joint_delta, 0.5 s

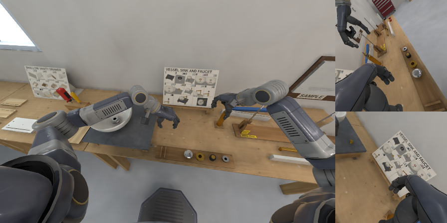R joints 57 69 -70 102 67 -76 8, 518 -208 1103, 0 0 -100, 88 48 0, 70, tips 15 4 125, 23 89 126, 6 89 125, -10 40 66, -21 39 60. L joints 43 72 -86 100 89 -63 -28, 436 51 1041, 0 0 -100, -17 99 0, 54, tips 16 -12 124, 23 -81 126, 6 -81 125, -10 -40 66, -22 -39 60. Torso joints 682. Base. Camera 111 9 1540, 65 8 -76, 13 -99 0

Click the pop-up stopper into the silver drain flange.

Rt500500500i500500500m500500500r500500500l500500500 L467451431540301574745516t499508500i501492500m500492500r500500500l500500500 B500500500
